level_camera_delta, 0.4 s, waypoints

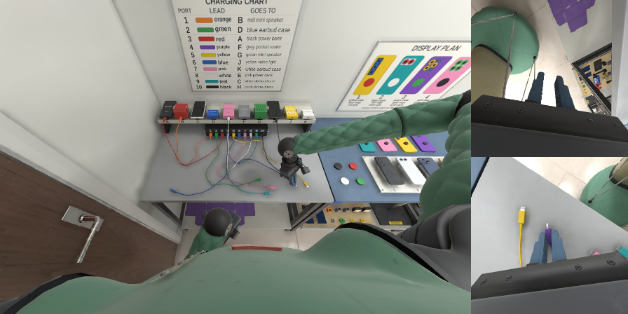R 278 724 366, 29 91 -28, -70 0 -71, 10. L -10 738 149, 22 97 8, 64 -20 74, 21. Base. Head -9 54. Camera 1550, 0 82 58, 100 0 0

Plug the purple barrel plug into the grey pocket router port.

R485429520500555500491 L500500499500500500500 B500500501 E504499
